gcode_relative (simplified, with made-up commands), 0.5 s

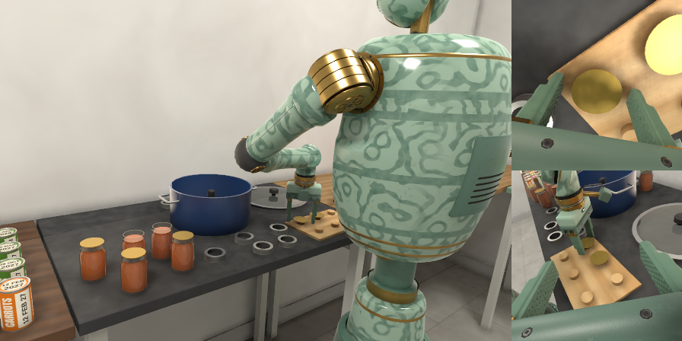R 325 -264 190, 34 89 -29, 93 -36 0, 90. L 366 -12 28, 1 0 -100, -68 -73 0, 70. Base. Camera -463 811 479, 78 -58 -25, -59 -81 6

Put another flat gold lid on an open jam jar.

T2 G91 G1 X0.6 Y-0.2 Z2.2 A0.1 B0.0 C-0.5 S40.3
